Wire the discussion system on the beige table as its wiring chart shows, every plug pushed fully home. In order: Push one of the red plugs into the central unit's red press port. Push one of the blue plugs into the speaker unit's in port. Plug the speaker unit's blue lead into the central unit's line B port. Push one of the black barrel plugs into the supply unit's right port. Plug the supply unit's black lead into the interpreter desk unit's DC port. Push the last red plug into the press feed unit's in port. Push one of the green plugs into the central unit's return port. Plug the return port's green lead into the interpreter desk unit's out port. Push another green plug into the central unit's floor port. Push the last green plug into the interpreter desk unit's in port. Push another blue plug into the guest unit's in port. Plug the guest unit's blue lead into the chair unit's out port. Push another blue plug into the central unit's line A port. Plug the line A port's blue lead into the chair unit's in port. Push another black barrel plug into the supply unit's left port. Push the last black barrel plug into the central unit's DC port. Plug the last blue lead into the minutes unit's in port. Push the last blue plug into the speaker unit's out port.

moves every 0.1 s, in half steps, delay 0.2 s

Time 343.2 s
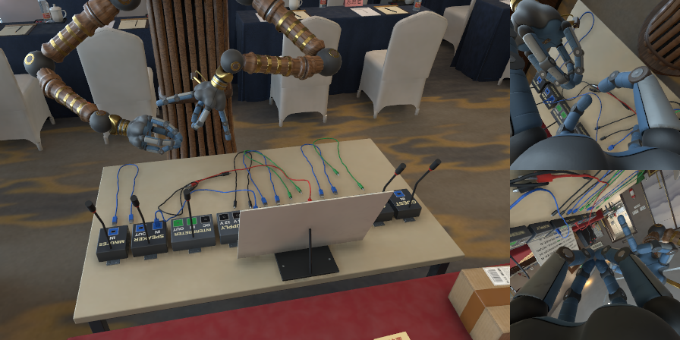C536 R422689555597524492526407526018t500480680i518499678m500518679r482500679e280642630 L441682571447584490491507599024t500522663i646500658m500479663r355500658e570638622

R408488478483486509500e481470508 L489510479484530488500
R409488477484486510500e485472503 L490510480486530489500
R409488477485484509500e488474499 L490510480486530489500
R408490478484484508500e489474494 L489510479486530489500
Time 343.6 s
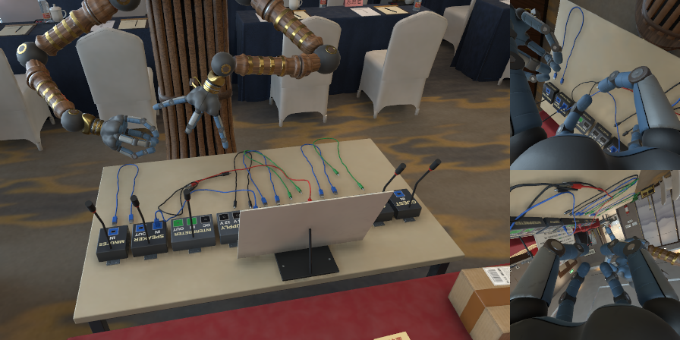C536 R401687550595531498529413540037t500471679i528500678m500528679r471500679e275635633 L438685565453588491516519597024t500522663i646500657m500479663r355500658e566631612

R408490478484484508500e489474491 L489510479486530489500
R408488478484484508500e491474485 L489510479487530487500
R408488478484484508500e492474484 L490510480487530487500
R408488478484484508500e495476481 L490510480489532489500
